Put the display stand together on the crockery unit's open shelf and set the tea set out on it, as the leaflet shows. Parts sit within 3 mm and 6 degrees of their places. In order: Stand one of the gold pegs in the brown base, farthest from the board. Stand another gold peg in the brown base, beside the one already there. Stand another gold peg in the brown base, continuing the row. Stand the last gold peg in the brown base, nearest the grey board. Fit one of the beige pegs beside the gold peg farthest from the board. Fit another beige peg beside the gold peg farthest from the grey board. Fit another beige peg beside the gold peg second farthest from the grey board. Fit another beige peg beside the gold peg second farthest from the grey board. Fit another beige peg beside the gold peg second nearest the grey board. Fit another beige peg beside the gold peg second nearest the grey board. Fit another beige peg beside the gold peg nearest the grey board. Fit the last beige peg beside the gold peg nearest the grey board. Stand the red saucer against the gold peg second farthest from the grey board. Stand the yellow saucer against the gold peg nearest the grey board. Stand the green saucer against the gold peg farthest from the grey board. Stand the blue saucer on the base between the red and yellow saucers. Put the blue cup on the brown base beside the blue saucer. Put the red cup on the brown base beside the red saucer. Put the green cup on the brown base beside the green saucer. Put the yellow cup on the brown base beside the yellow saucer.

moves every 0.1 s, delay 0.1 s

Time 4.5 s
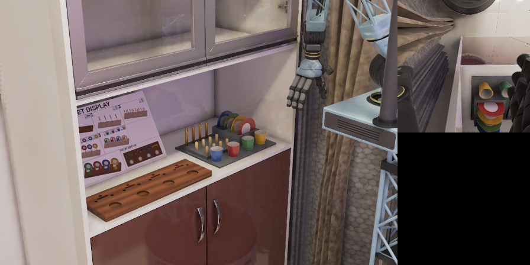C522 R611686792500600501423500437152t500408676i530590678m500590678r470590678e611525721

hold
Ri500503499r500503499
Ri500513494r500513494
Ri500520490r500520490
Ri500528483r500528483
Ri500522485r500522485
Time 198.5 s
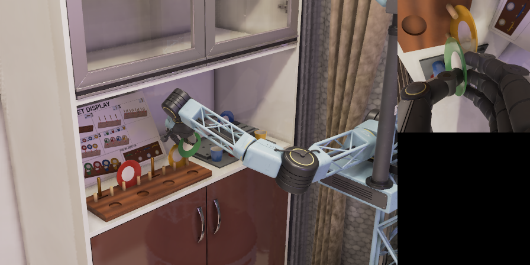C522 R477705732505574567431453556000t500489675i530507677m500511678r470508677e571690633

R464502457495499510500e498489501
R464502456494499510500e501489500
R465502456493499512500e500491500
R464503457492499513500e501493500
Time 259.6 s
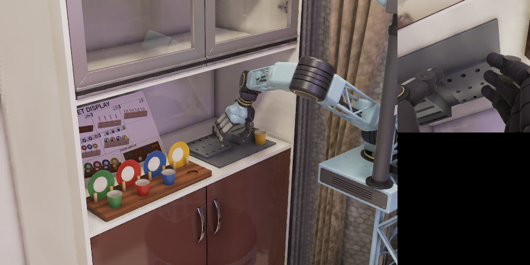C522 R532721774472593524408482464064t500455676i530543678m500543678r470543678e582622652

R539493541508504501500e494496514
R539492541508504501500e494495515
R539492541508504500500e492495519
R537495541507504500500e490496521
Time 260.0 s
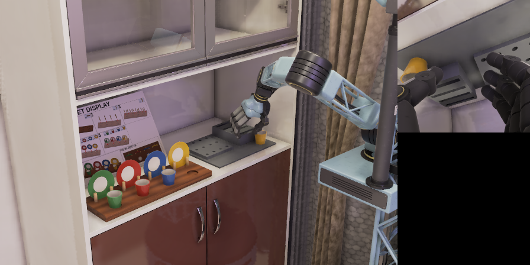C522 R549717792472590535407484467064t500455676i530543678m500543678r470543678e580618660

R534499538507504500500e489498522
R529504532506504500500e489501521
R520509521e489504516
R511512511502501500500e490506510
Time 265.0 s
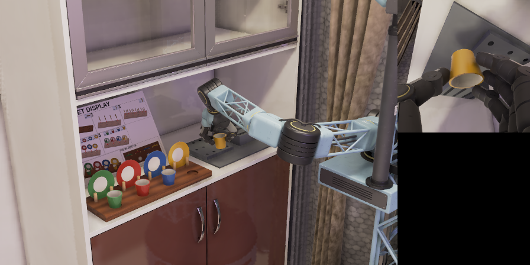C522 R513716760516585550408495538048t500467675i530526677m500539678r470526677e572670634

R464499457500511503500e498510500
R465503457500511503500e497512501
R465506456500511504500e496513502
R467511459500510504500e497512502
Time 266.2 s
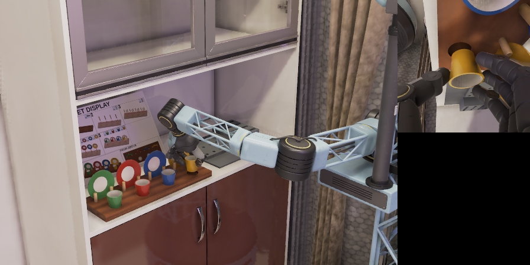C522 R488724728522585547422486561048t500467675i530526677m500539678r470526677e570682635

hold
Rt500509499m500486498
R501501499501500500500
R501503498502500501500
R502505496503500501500
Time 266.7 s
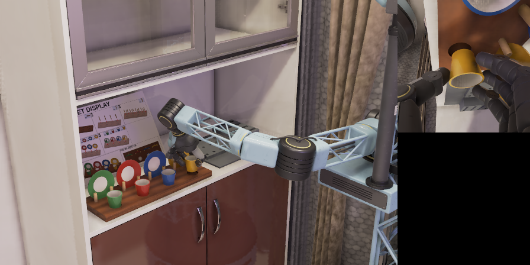C522 R488725728522585548422486561048t500467676i530526677m500539679r470526677e570683634

R502505497t500508498m500488498
R501505498501500500500t500506498
R500505500t500505499i500501500m500489498r500501500
R500505500
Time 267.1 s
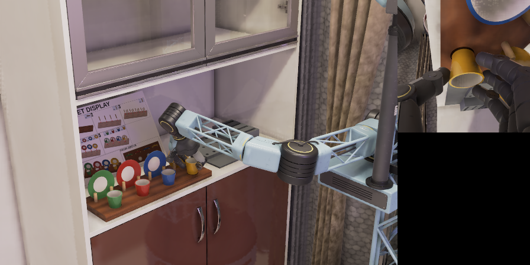C522 R488727726521584550422484561048t500467676i530526677m500539679r470526677e571685633

R501505500t500505499m500488498e501507499
R501505501m500487498
Rt500506498
R500499500r500499500
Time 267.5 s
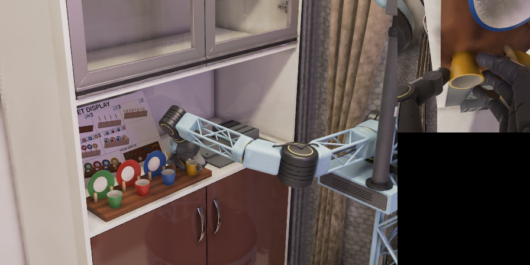C522 R488729727521584550422484561047t500467676i530527677m500538679r470527677e571686633

hold
Rt500506499
hold
hold
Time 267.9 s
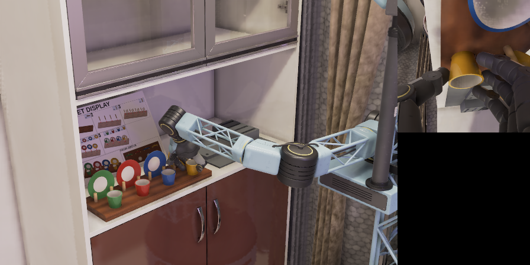C522 R488729726521584550422484561047t500466676i530527677m500537679r470526677e571686632

hold
Rt500505499m500492498
Rt500501500m500498500
Rt500499500m500501500
Ri500501500r500501500
Rt500499500i500502500r500502500
Rt500499500m500501500
Rt500496500i500504500m500503500r500504500
Rt500492500i500510501m500507500r500510501
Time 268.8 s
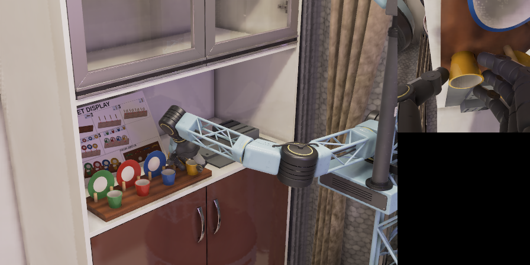C522 R488729726521584550422484561052t500464676i530529677m500540679r470528677e571686632

Rt500490500i500513501m500508499r500514501
Rt500493500m500505499
Rm500501499
Rt500498500i500503500m500498500
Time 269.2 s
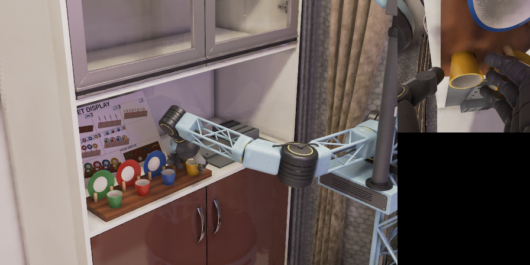C522 R488729726521584550422484561067t500456676i530542678m500546678r470542678e571686632

R500499500
R500493500m500497500r500501500
R500487501
R501483501
R501482500
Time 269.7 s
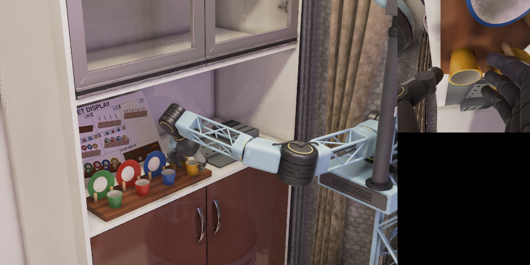C522 R488725727521584550422484561065t500455676i530543678m500544678r470542678e571683633

R500481499
R498480497501501500500e498494503
R493481489502502502500e499497501
R486483477502503504500t500502500i500498500m500498500r500498500e503497498
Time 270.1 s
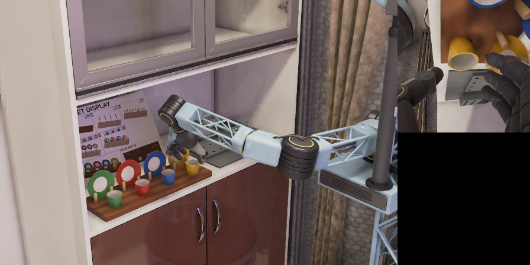C522 R487717726521584550423483561065t500455676i530543678m500543678r470542678e571680633

R478489466502504508500t500506500i500495500m500494500r500495500e503498497
R470497461500504511500t500505500i500491500m500491500r500491500e502500498
R465502460498503513500t500505500i500495500m500495500r500495500e501498499
R462503462496501514500t500505500i500495500m500495500r500495500e499494501
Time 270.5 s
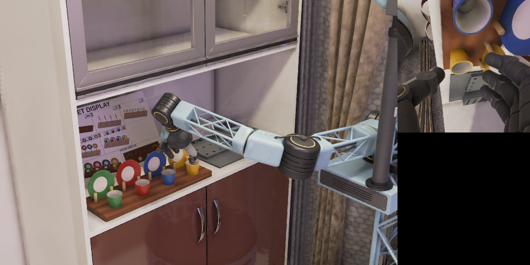C522 R477714711514585551429473565055t500459676i530537678m500537678r470537678e572679633

R460502464493500515500t500505500i500496500m500496500r500497500e500492502
R459501466491499517500t500502500i500499500m500499500r500499500e500492501
R461500469490498518500t500505499i500497500m500497500r500497500e501493499
R463499472490498518500t500501500i500500501m500499500r500500501
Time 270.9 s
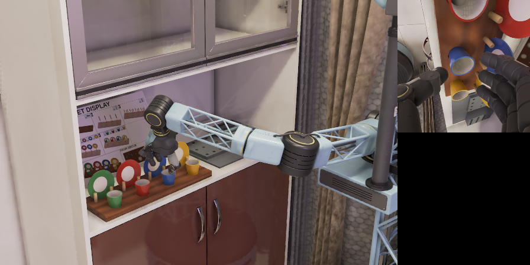C522 R459715696495590543436464568047t500463676i530534678m500534678r470534678e571677634

R466498475489498517500t500505499i500498500m500497500r500498500
R469497478489497517500t500501500i500499500m500499500r500499500
R471495481489496517500i500499500r500499500e508494493
R474496483489496517500m500501500
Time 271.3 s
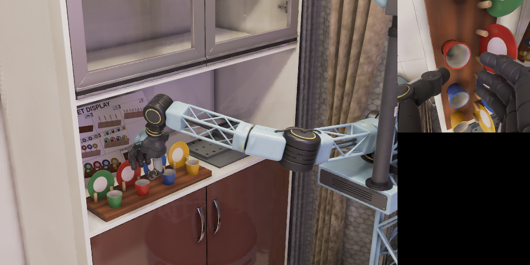C522 R445714685472592529443460572042t500466675i530532678m500532678r470532678e573673633

R476496487488497517500
R478494488488497516500
R479493491487496515500e506491497
R479493494487496515500
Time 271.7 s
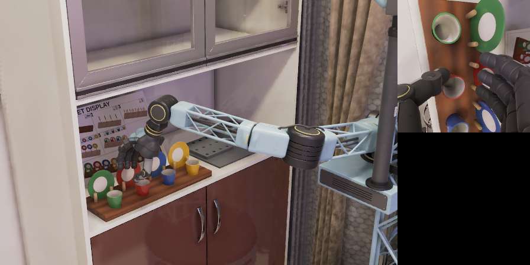C522 R434712679452587513448460576043t500466676i530532678m500533678r470532678e575669631

R479494499486496514500
R479492503485495512500
R478492513484495508500e483482526
R477494519483494504500e474484539
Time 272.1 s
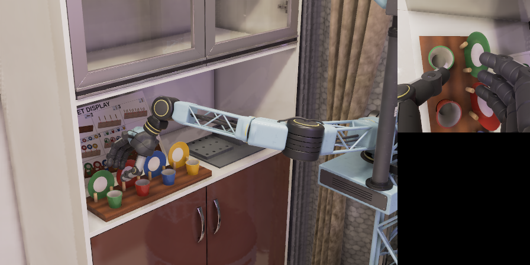C522 R425709677437577492450467580043t500466676i530532678m500533678r470532678e572663637

R475500524485493499500i500501500e467489551
R475507522488493496500e467497554
R478513513492496496500e474506542
R484516504496498498500
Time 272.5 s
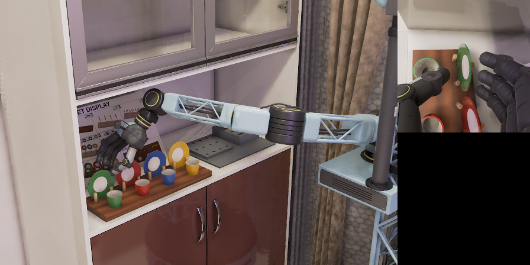C522 R414710685441576473443484580043t500466676i530533678m500533678r470532678e559661657

R492510499
R497503501
hold
hold
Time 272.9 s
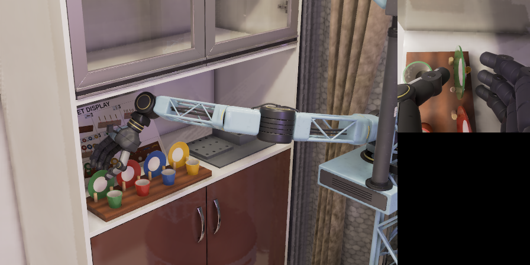C522 R411714685442576470441486580043t500466676i530533678m500533678r470532678e558663659

hold
R501499500
hold
R500499500
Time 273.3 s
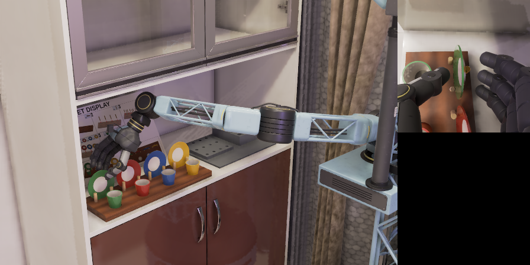C522 R411714685442576470442486580043t500466676i530533678m500533678r470532678e558663659

hold
hold
Re499497499
R498503498
R495507496499500500500
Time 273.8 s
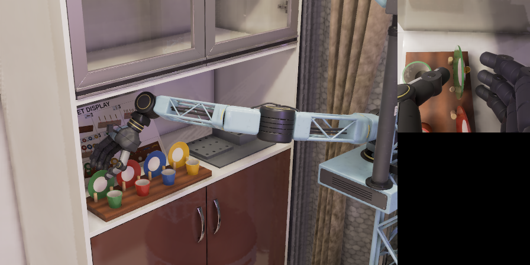C522 R411713685442576470442486580043t500466676i530533678m500533678r470532678e557662659

R492511495
R492509496
R495507496
R496505496
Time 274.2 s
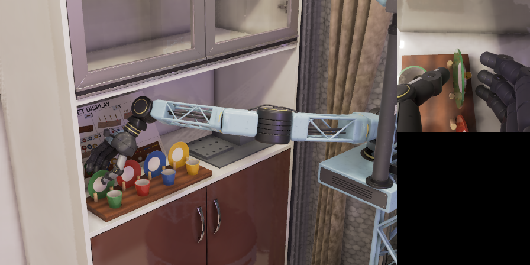C522 R407718683442576470441487580043t500466676i530533678m500533678r470532678e556665661

R500503495
R506501494
R509499491
R509498492
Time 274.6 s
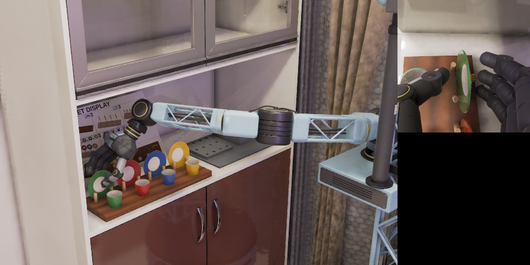C522 R409719680442575470441487580043t500466676i530533678m500533678r470532678e557665659

R505499496
hold
Rm500499500
R499500502
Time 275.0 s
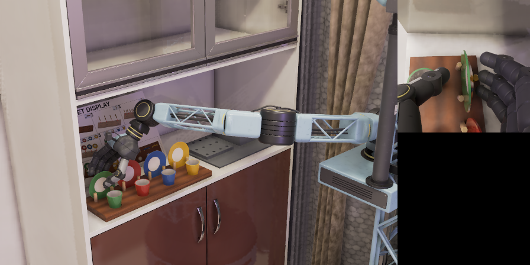C522 R410719679442575470442487580044t500466676i530533678m500534678r470532678e558664657

R498500503
R497500503m500499500e497506503
R498499502e498504502
R498499502
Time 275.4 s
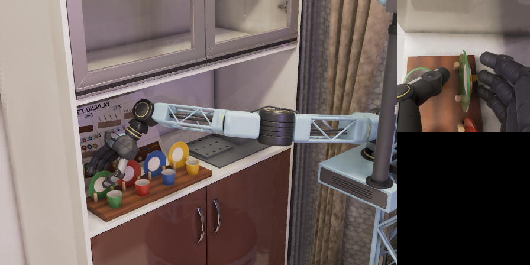C522 R409719680442576470442487580043t500466676i530533678m500533678r470532678e557665658

R499500503
R499500503
R498500502
R498499503
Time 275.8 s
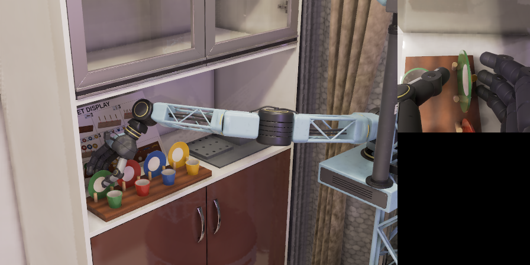C522 R408719681442576470442487580043t500466676i530533678m500533678r470532678e556665659

R497500504
R497499504
hold
hold
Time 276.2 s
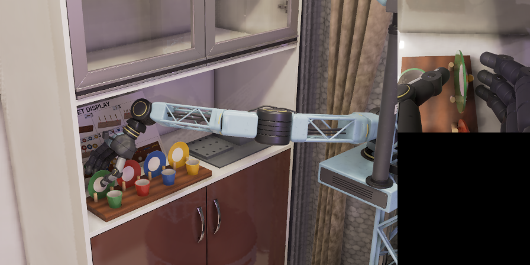C522 R407719682442576470442487580043t500466676i530533678m500533678r470532678e556666661

hold
hold
R503500497
R505501494
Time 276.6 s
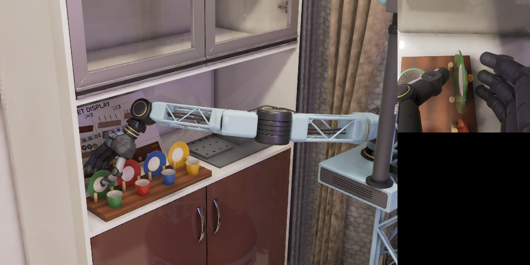C522 R408719682442576470442487580043t500466676i530533678m500533678r470532678e556665661

R508500491
R508500492
R506499495
hold
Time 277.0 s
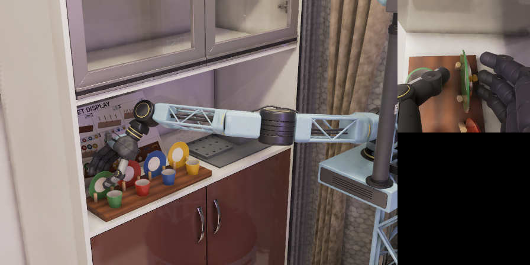C522 R410719679442575470442487580045t500466676i530533678m500534679r470532678e558664656

R499500501
R498500502e499505502
R498500503m500497499
R498499503
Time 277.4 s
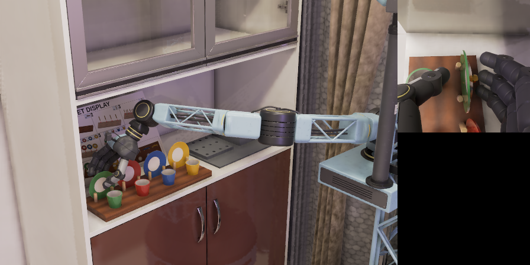C522 R410719679442576470442487580044t500466676i530533678m500533678r470532678e558665657

R498499503m500499500
R498500502
R498500502m500501500
R499499502
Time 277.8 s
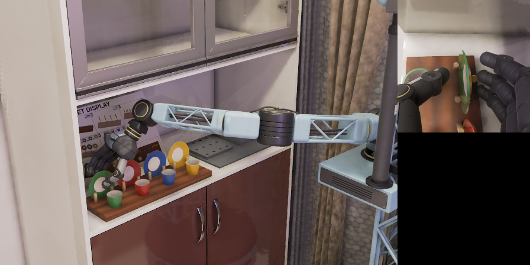C522 R409719680442576470441487580043t500466676i530533678m500532678r470532678e557666659

R499499503
R498500503
R497500504
R497499504
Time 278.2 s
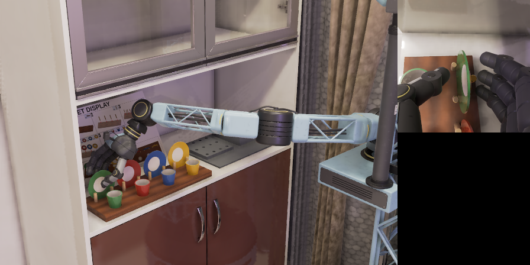C522 R408719681442576470442487580043t500466676i530533678m500533678r470532678e556666660

hold
hold
hold
hold
R505500508
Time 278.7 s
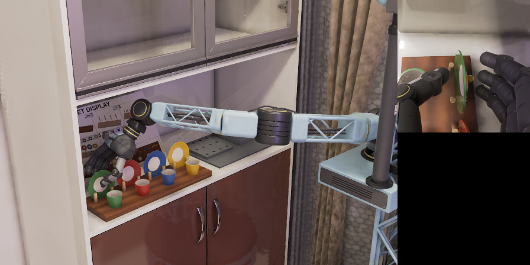C522 R407719682442576470442487580043t500466676i530533678m500533678r470532678e556666661

R512500516500499500500
R522499524e506494491
R530499529e509491487
R535500533e510487488
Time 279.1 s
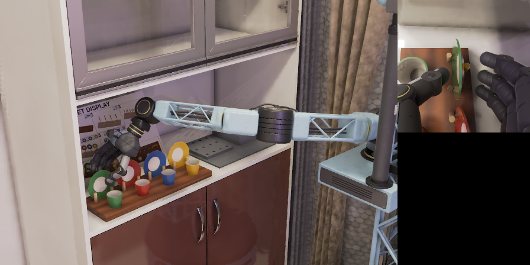C522 R414719689442575469441487580043t500466676i530533678m500533678r470532678e558663658

R535500534e509487491
R530500529e507490494
R523500519501500499500e505493495
R513500510
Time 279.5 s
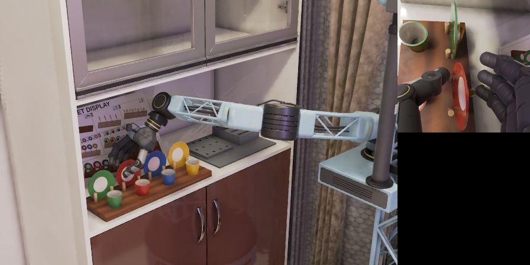C522 R427719702441575469441487580043t500466676i530533678m500533678r470532678e561658654

hold
hold
hold
R503500497
